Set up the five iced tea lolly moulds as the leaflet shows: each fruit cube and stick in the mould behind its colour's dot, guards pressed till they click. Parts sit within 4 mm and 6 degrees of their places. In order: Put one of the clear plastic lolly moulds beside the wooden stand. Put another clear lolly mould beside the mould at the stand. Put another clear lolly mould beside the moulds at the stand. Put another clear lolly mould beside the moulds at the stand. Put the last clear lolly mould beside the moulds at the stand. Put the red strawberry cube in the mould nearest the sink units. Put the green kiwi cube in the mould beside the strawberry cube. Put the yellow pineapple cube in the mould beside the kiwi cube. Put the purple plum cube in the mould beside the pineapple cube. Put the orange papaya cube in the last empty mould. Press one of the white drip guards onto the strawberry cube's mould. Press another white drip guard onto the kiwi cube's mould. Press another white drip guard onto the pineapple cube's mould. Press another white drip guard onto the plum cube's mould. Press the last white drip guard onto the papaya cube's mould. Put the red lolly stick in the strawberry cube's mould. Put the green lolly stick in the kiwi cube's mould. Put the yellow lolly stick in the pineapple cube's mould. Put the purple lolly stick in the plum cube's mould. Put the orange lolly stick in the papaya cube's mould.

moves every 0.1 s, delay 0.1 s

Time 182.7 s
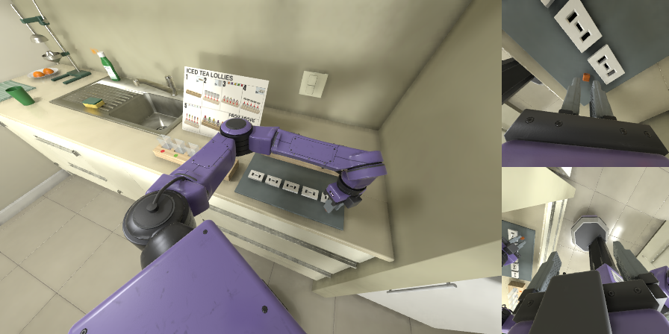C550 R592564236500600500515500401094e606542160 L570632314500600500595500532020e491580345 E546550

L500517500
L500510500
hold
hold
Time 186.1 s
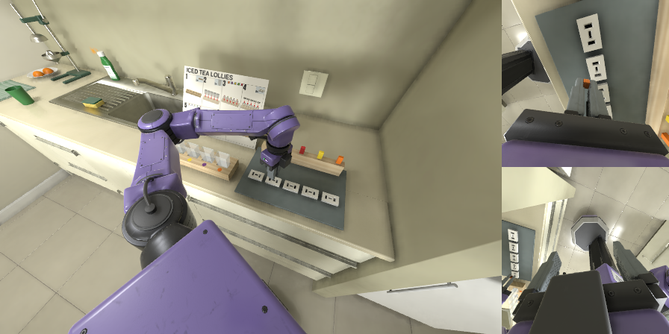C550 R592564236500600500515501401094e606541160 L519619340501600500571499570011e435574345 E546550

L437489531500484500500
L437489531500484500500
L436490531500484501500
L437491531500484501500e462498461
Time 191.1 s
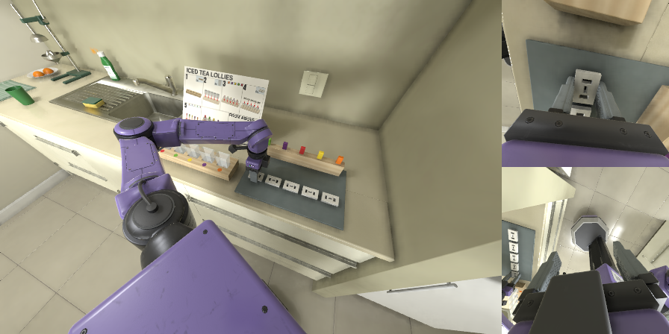C550 R592564236500600500515500401094e606542160 L507638352500600500538500593038e424576340 E546550

L500486500
L498471501
L495457502
L489448504
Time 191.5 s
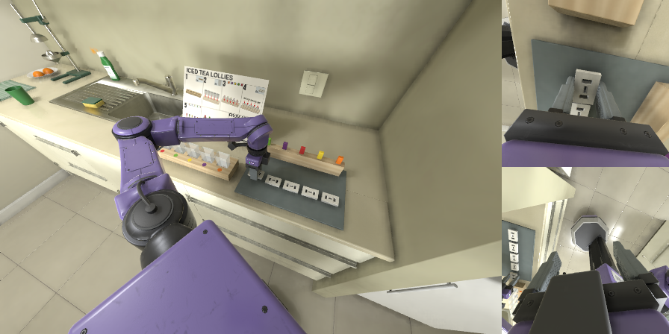C550 R592564236500600500515500401094e606541159 L507633352500600500538500593038e424575339 E546550

L484448505
L483458506
L485471505
L489483504
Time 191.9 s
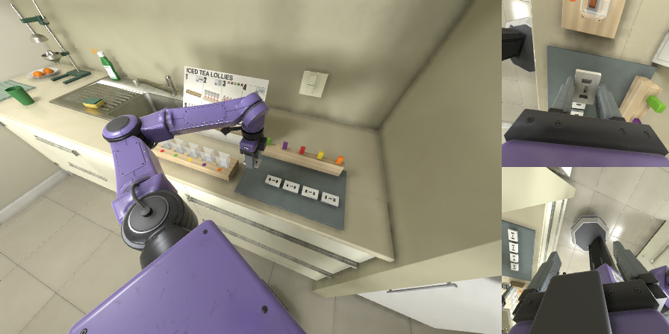C550 R592564236500600500515500401094e606542160 L502618354501600500538500593038e421573337 E546550

hold
hold
hold
hold
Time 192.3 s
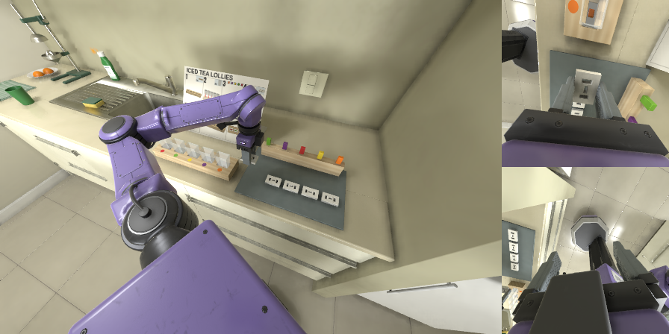C550 R592564236500600500515500401094e606542160 L500615354500600500538500593038e419573336 E546550

L497495501
L490490504
L475488510
L458490516
Re500501500 L442494521e465501467
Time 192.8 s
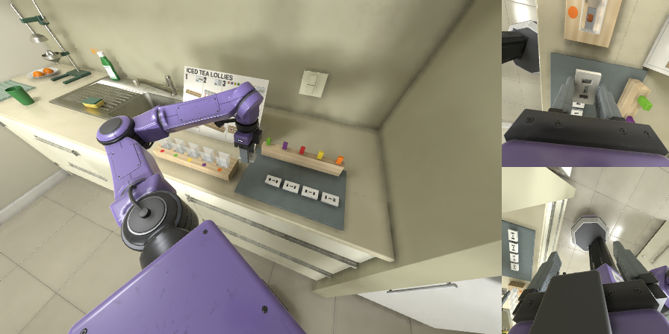C550 R592564236500600500515500401094e605542159 L497612356500600500538500593038e417573335 E546550

L433498525
L428500527
L427500527
L426501527
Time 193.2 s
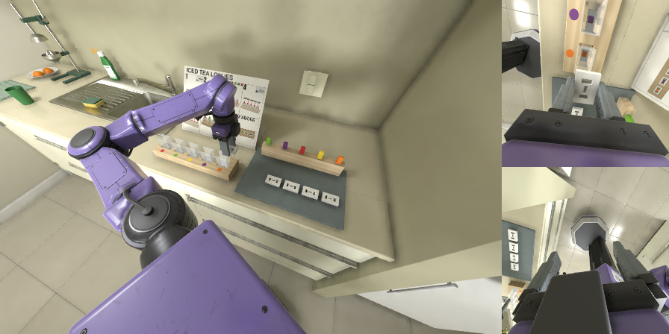C550 R592564236500600500515500401094e606541160 L481611362501600500538500593038e406573324 E546550

L426501527
L425501528
L425501528e487492474
L425502528
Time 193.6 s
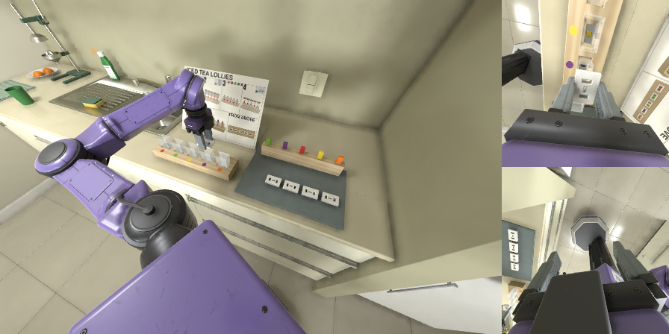C550 R592564236500600500515501401094e606541160 L458611371501600500538500593038e398573312 E546550

L426502528
L426501528
L426501527
L429501526
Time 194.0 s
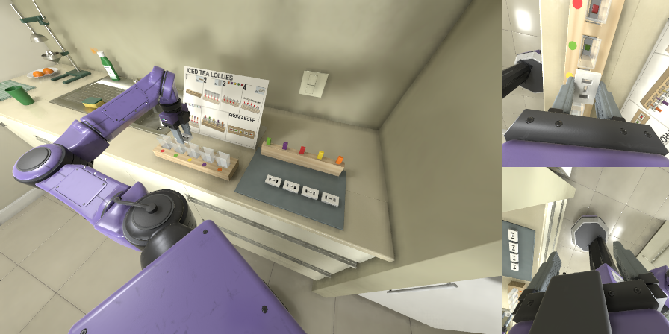C550 R592564236500600501515501401094e606542160 L432612381501600499538500593038e396571306 E546550

L435502525
L450505519
L466508513
L482507507
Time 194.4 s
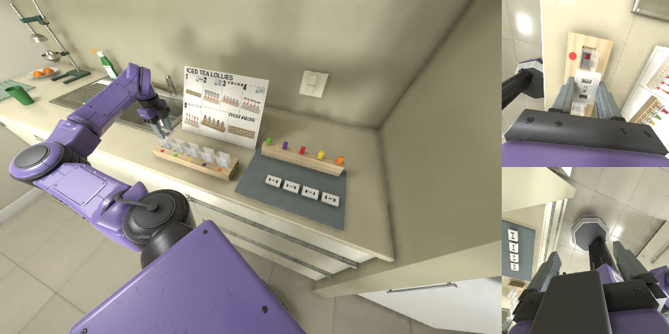C550 R592564236500600501515501401094e606542159 L411612388501600499538500593038e396570307 E546550

L492504504
hold
hold
hold
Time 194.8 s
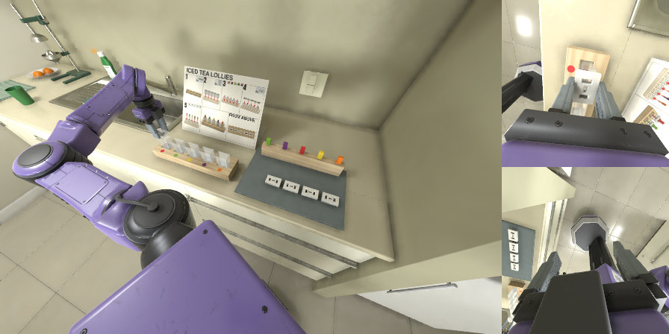C550 R592564236500600500515500401094e606542160 L407614390500600500538500593038e396570308 E546550

L500503500
L500505499
L500508499
L500510499
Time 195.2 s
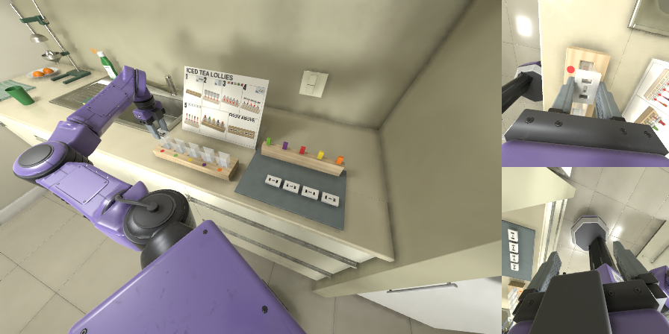C550 R592564236500600500515500401094e606542160 L407615390500600500538500593038e396570308 E546550

L500511499e499500497
L500511499
L500510500
L500508500
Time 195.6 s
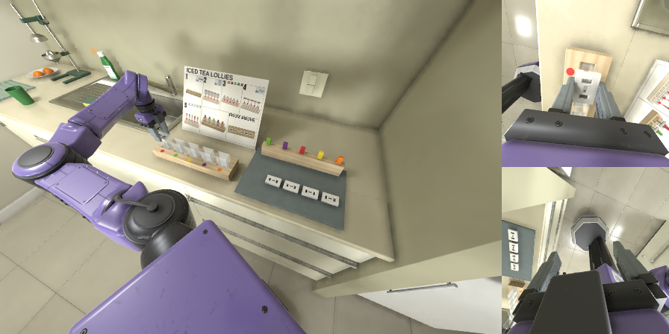C550 R592564236500600500515500401094e606542160 L407618390500600500538500593038e396571307 E546550

L500508500
L499507500
L499505500
L499501501
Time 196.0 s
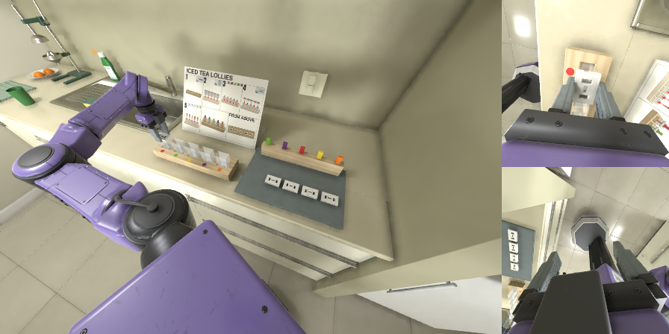C550 R592564236500600501515501401094e605542160 L406618391500600501538499593038e396571308 E546550

L499495501
L500488500
L500485500
L501485499
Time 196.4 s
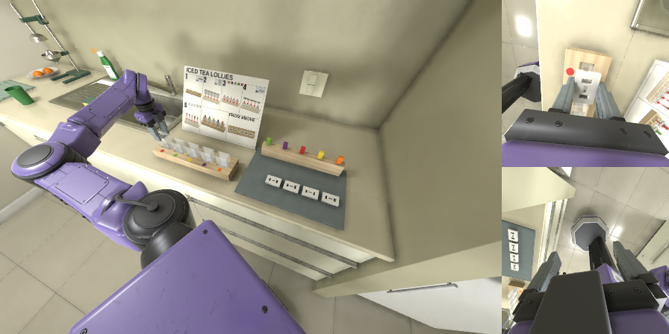C550 R592564236500600500515500401094e606541159 L407617390500600500538500593038e396570307 E546550

L501490499
hold
hold
hold
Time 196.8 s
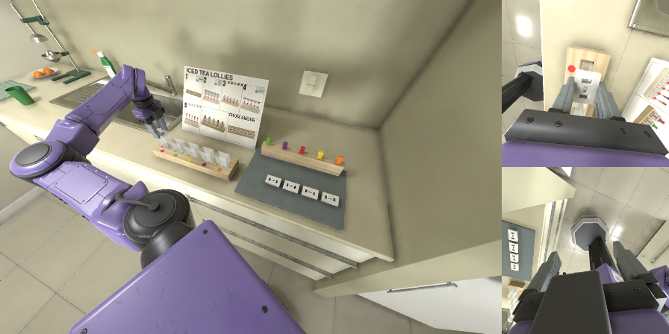C550 R592564236500600500515500401094e606541160 L407614390500600500538500593038e396569307 E546550

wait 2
L500499500
hold
L500501500
L500505500
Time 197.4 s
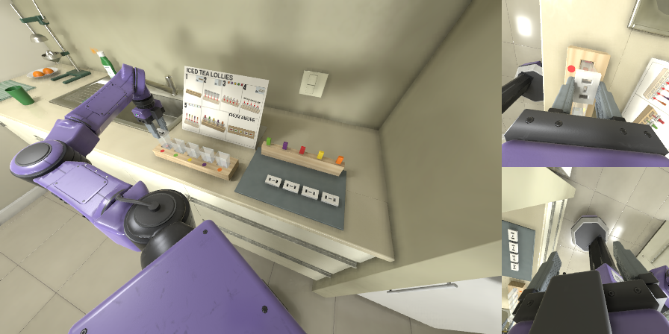C550 R592564236500600500515500401094e606541160 L407614390500600500538500593038e396569307 E546550

L500510500
L500513500
L500514499500500500518
hold
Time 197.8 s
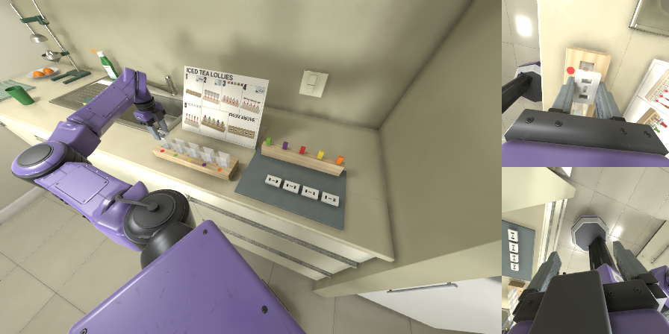C550 R592564236500600500515500401094e606542160 L407617390500600500538500593038e396570307 E546550

hold
hold
L500499500
L500493500
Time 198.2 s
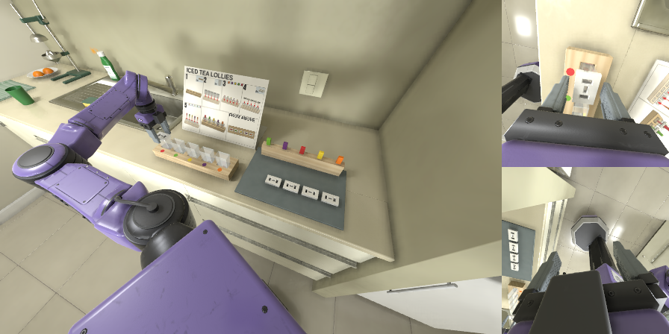C550 R592564236500600500515500401094e606542160 L407618390500600500538500593056e396571307 E546550

L501486500
L504480499
L510478496
L525483490
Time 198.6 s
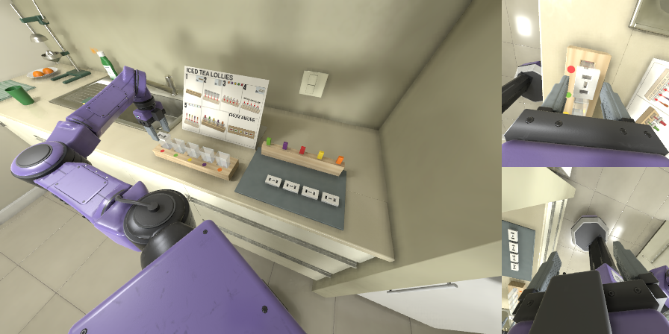C550 R592564236500600500515500401094e606542159 L407614390500600500538500593056e396570307 E546550

L540491484
L555497479
L564500476e499503498
L569502474
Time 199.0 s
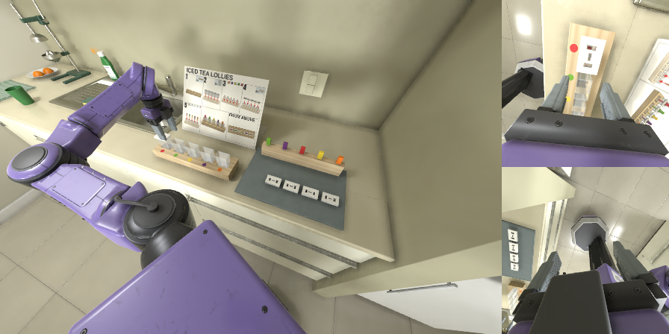C550 R592564236500600500515500401094e606541160 L420611385500600500538500593056e396570306 E546550

L571502472
L572503472
L572503472
L572503472
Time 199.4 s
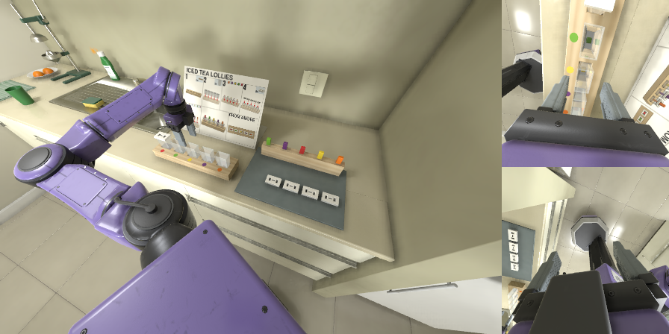C550 R592564236500600500515500401094e606541160 L442612377499600500538500593056e396571307 E546550

L572503472
L572502472
L572502472
L572502472
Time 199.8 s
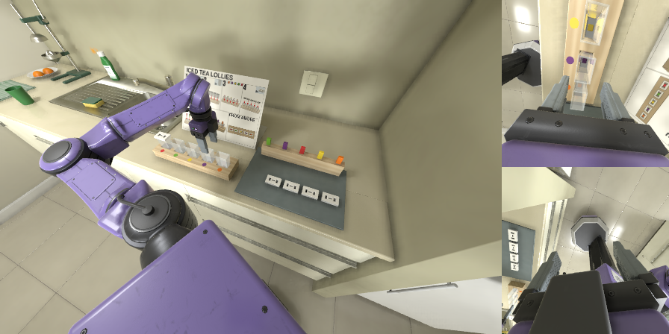C550 R592564236500600500515500401094e606541160 L464613368500600500538500593056e400574315 E546550

L572502472
L572503472
L572503472
L572503472
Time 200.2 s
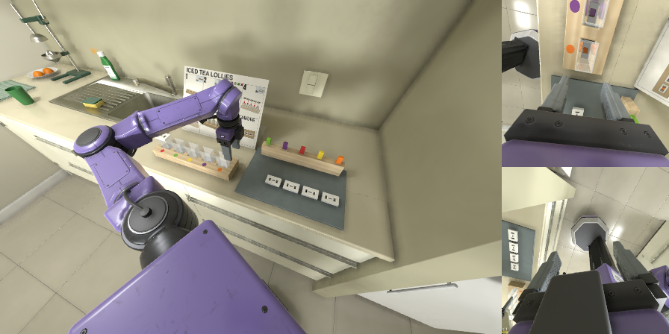C550 R592564236500600500515500401094e606541160 L487613359499600500538500593056e409574327 E546550

L572504472
L571508472e556498538
L568516474e558503533
L558528477
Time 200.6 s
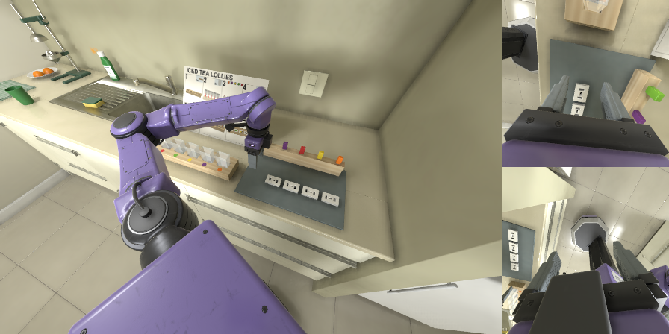C550 R592564236500600500515500401094e606541160 L509615351499600500538500593056e424572340 E546550

L545537482
L528536489
L515530494
hold
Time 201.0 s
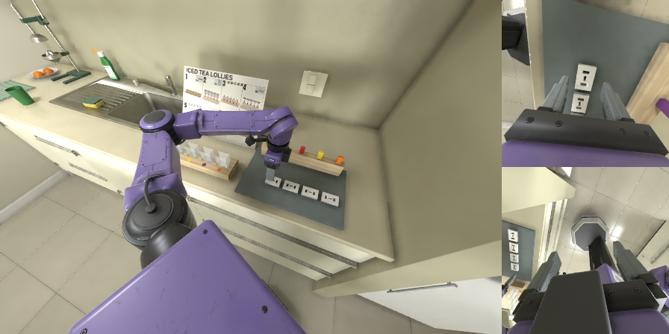C550 R592564236500600500515500401094e605541160 L522624346499600500538500593056e438575346 E546550

L502510499
hold
hold
L500500500
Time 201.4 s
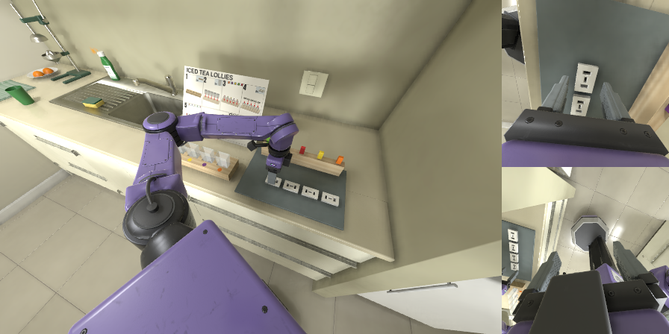C550 R592564236500600500515500401094e606541160 L524629345500600500538500593056e439576347 E546550

hold
L500501500
L500505500
L500512500
L500519500
L500523500
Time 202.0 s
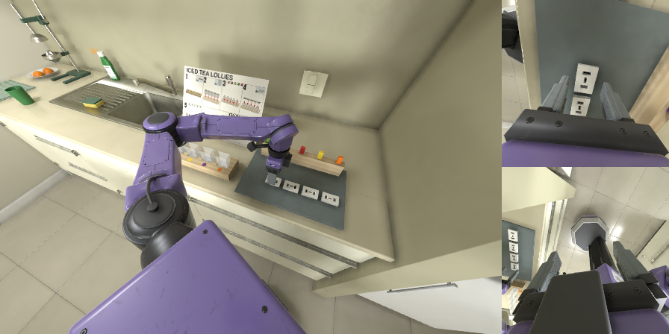C550 R592564236500600500515500401094e606542160 L524630345500600500538500593056e439577347 E546550

L500521500
L500516500
L500509500
hold
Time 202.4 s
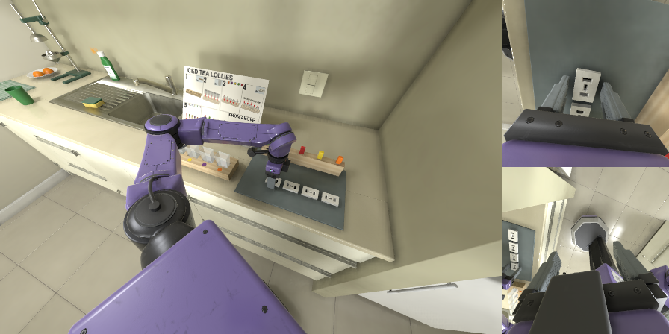C550 R592564236500600500515500401094e606541160 L524637345500600500538500593056e439578347 E546550

hold
L500501500500500500473
hold
hold
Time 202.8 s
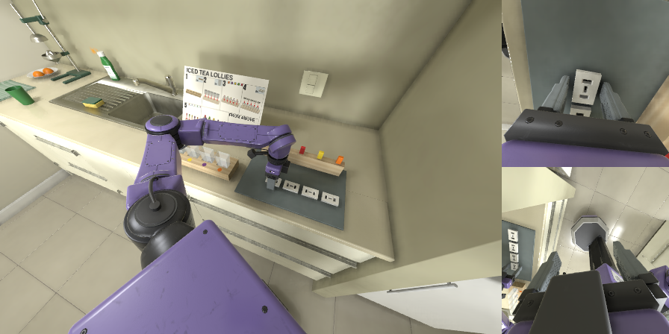C550 R592564236500600500515500401094e606541160 L524638345500600500538500593042e439579347 E546550

hold
L500499500
L500493500
L499484500
L497469501
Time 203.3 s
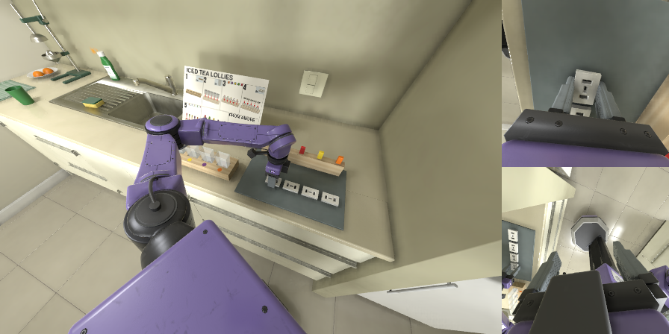C550 R592564236500600500515500401094e606541160 L524637345500600500538500593038e439579347 E546550

L493457502
L487449504
L481450506
L480461507
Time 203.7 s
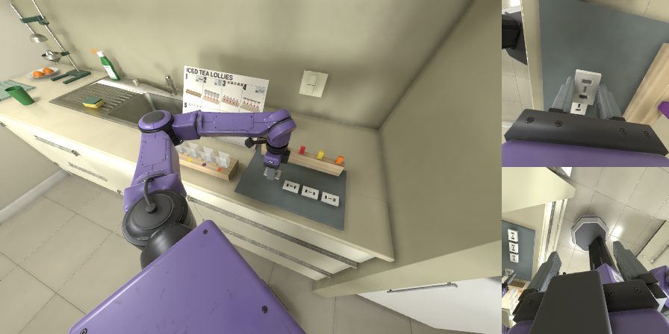C550 R592564236500600500515500401094e606542160 L521624346501600500538500593038e437575346 E546550

L483473506
L489486504
hold
hold
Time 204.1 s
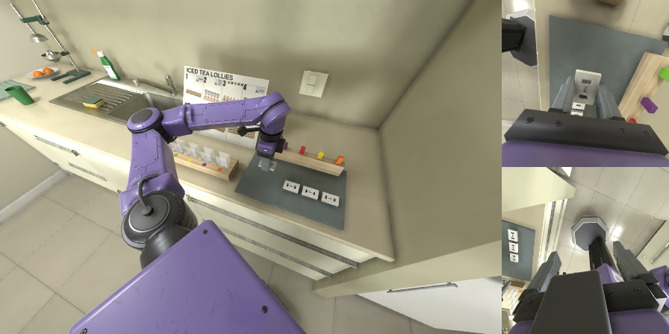C550 R592564236500600500515500401094e606541160 L516615348500600500538500593038e433572344 E546550

hold
hold
L496494501
L490489504
L475488510
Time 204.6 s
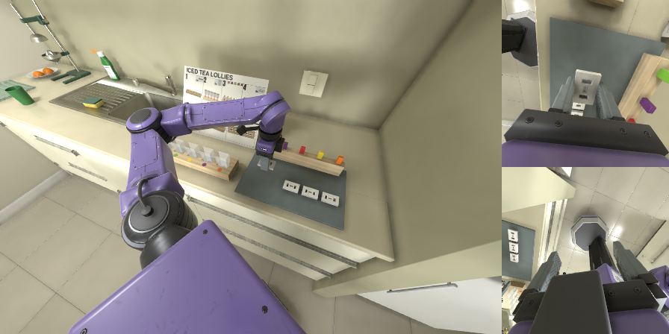C550 R592564236500600500515500401094e606541160 L515614348500600500538500593038e432572344 E546550

L459490516
L443494521
L434497524
L429499525
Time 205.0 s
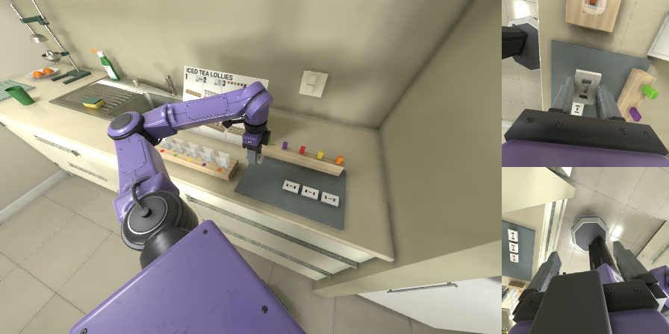C550 R592564236500600500515500401094e606542160 L503611353501600500538500593038e423572339 E546550

L427500526
Re500500500 L427501527e459503457
L426501527
L426501527
